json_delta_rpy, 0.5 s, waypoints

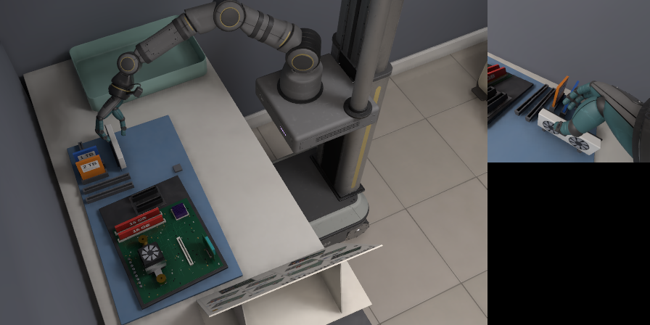R 666 -29 124, 1 47 -88, 100 -1 1, 34, tips 12 16 105, 20 62 105, 5 62 105. Base. Camera 723 1065 1398, -23 -54 -81, -91 42 -2

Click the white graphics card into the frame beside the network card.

{"arm": {"position": {"x": 9.5, "y": -29.9, "z": -16.6}, "rotation": {"roll": 2.0, "pitch": 0.8, "yaw": -0.7}, "grip": 0.43, "thumb": {"thumb_x": 0.2, "thumb_y": -0.7, "thumb_z": -0.9}, "index": {"index_x": 0.0, "index_y": 0.5, "index_z": 0.0}, "middle": {"middle_x": -0.7, "middle_y": 0.3, "middle_z": -0.2}}, "base": {"forward": 0.0, "left": 0.1, "turn_left": 0.0}}
